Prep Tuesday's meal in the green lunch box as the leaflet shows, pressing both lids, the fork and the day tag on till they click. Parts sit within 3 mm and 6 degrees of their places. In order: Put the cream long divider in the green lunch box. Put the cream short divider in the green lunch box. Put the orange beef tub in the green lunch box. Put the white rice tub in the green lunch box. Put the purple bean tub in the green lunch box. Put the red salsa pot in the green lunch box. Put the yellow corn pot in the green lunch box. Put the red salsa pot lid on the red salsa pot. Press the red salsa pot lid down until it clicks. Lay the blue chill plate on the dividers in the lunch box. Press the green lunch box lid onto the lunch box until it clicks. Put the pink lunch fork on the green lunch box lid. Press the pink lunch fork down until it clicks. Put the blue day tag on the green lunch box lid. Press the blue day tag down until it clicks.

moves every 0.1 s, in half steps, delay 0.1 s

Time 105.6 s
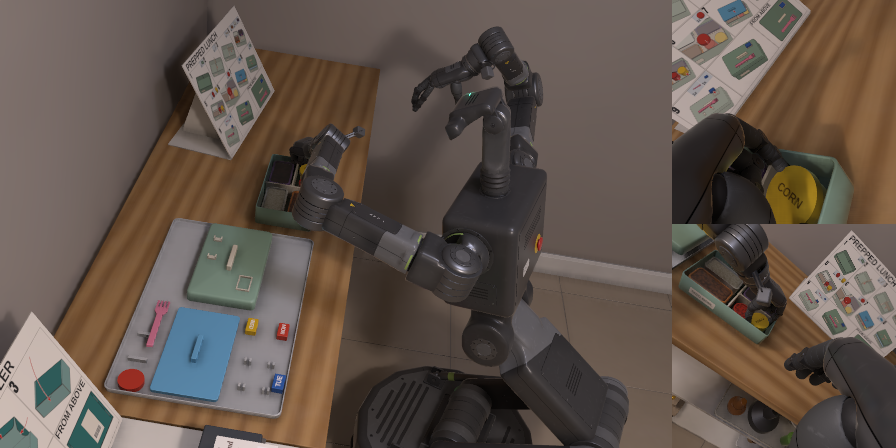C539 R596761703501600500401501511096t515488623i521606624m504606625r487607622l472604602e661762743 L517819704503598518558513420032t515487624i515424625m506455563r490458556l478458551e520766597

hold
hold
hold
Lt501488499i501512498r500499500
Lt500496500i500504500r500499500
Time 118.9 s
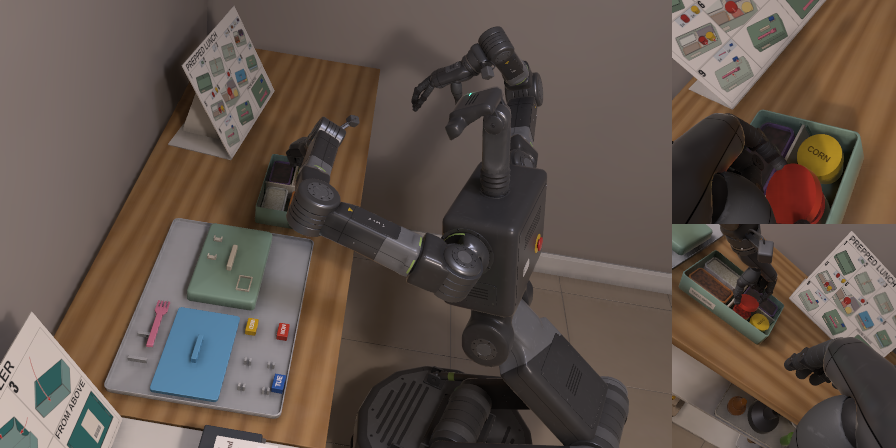C539 R596761703500600500401500511096t515488623i521606624m504606625r487607622l472604602e661762743 L517810690517597515567500426031t515484624i515421625m506455562r490458556l478458551e517761585

hold
L499498494
hold
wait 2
L495502497
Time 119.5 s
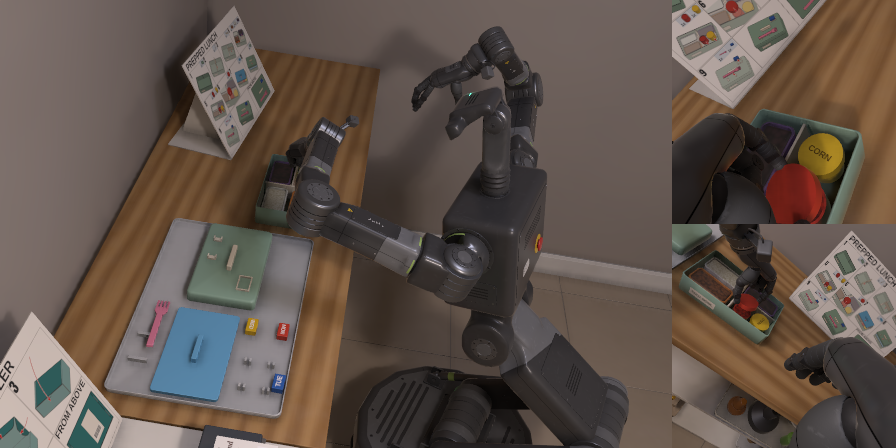C539 R596761703500600500401500511096t515488623i521606624m504606625r487607622l472604602e661762743 L517810690517597515567500426031t515484624i515421625m506455562r490458556l478458551e517761585

L491506496
L492520497500498500500
L498532499
L503532500
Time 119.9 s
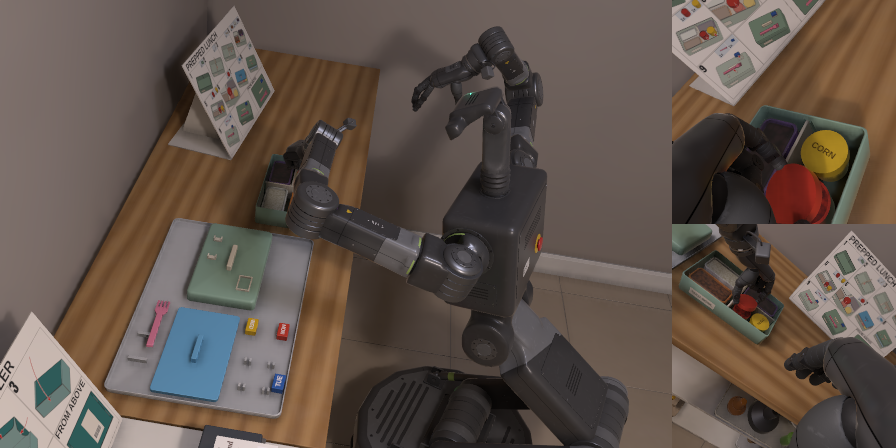C539 R596761703500600500401500511096t515488623i521606624m504606625r487607622l472604602e661762743 L516813690517597515568499426031t515484624i515421625m506455562r490458556l478458551e516762585

L503522500
L504512501499500502500
L506506502497500505500
L506502502491500509500
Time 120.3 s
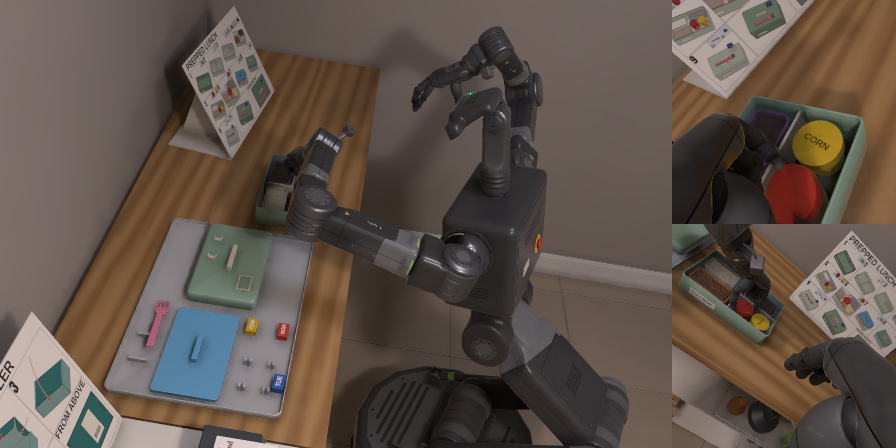C539 R596761703501600500401500511096t515488623i521606624m504606625r487607622l472604602e661762743 L516818690516598514568499426031t515484624i515421625m506455562r490458556l478458551e516765586

L506500502488500514500e514476529
L506502502486500517500
L506502502484500518500
L504502501488500514500
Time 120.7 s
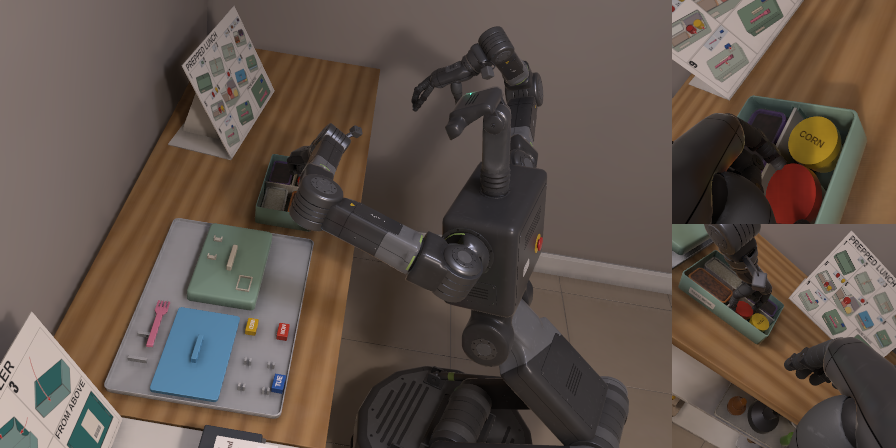C539 R596761703500600500401500511096t515488623i521606624m504606625r487607622l472604602e661762743 L517819691507600506568500426031t514484624i515421625m506455562r490458556l478458551e518761590

L501502498490500510500
L498502496
L496500495
L498500496
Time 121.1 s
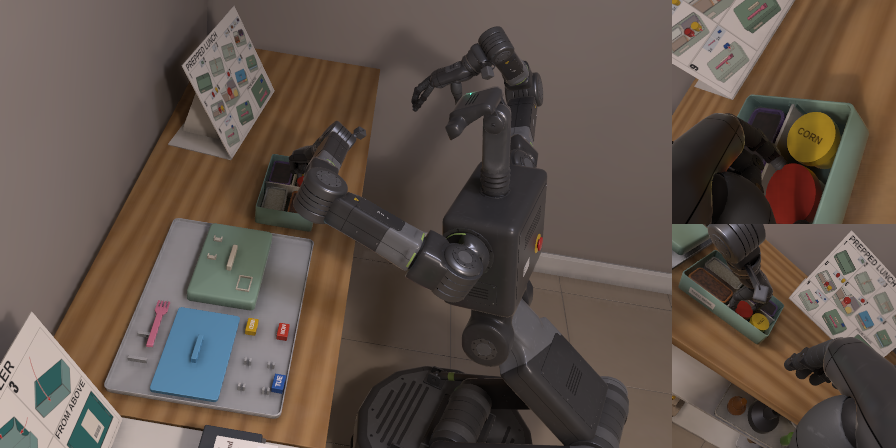C539 R596761703500600500401500511096t515488623i521606624m504606625r487607622l472604602e661762743 L516819691501600500568499426031t515484624i515421625m506455562r490458556l478458551e520759594

hold
hold
L501500496
hold
hold
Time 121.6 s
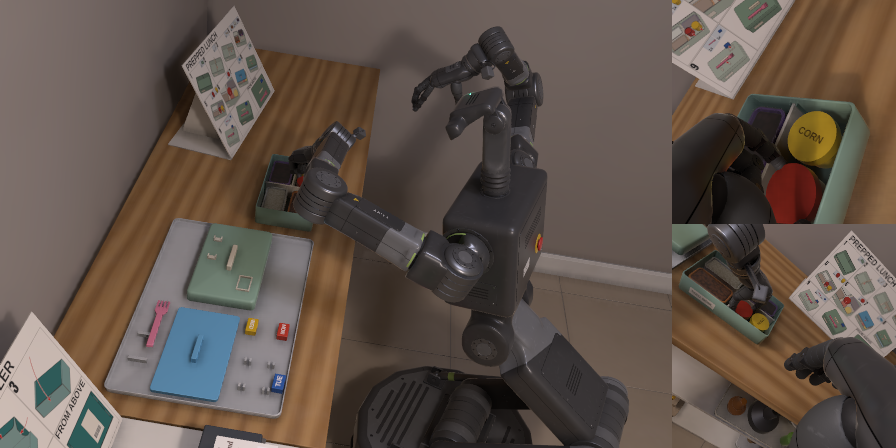C539 R596761703500600500401500511096t515488623i521606624m504606625r487607622l472604602e661762743 L516819691501600500568499426031t515484624i515421625m506455562r490458556l478458551e520759594

L501500498
Lt501487498i501512499r500499500
Lt500494500i500505500
Lt500501500i500499500r500501500
Lr500501500
Lt500502500i500499500
hold
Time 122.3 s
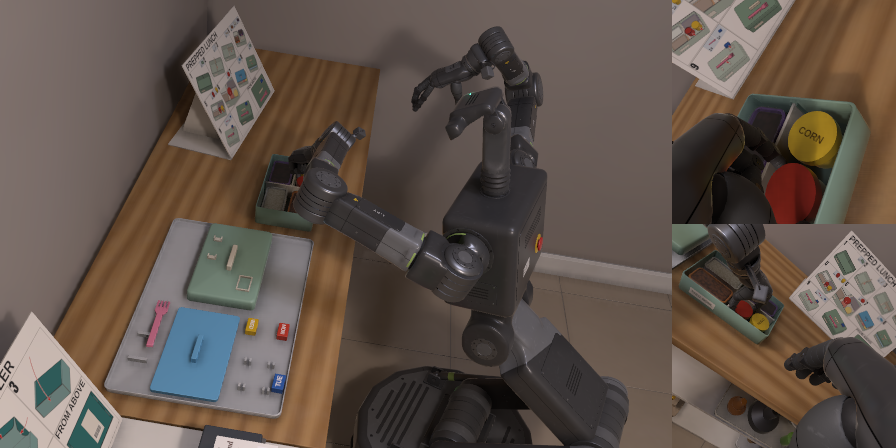C539 R596761703501600500401500511096t515488623i521606624m504606625r487607622l472604602e661762743 L516819691501600500568499427033t515485624i515419625m506455562r490458556l478458551e520759594

hold
L502494497
L502488497
L502478497
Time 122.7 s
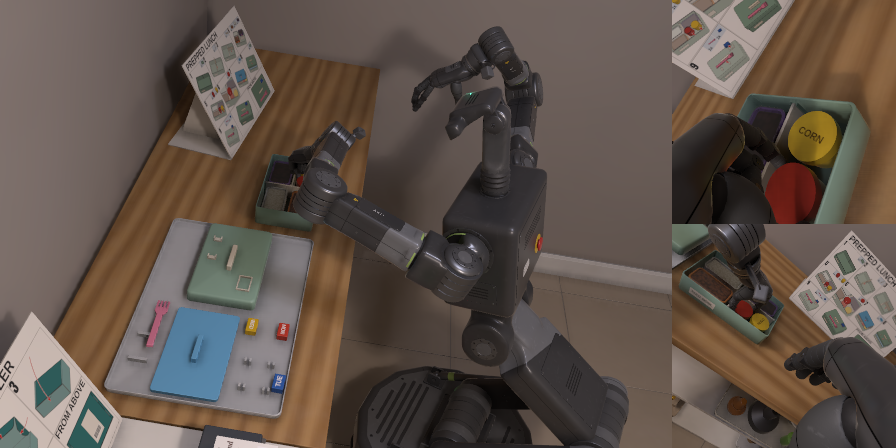C539 R596761703501600500401500511096t515488623i521606624m504606625r487607622l472604602e661762743 L516819691501600500568499427033t515485624i515419625m506455562r490458556l478458551e520759594

L502470497t501502500
L496466502503500502500
L489466509504500505500
L484478516509500509500m500501504r500501502l500501501
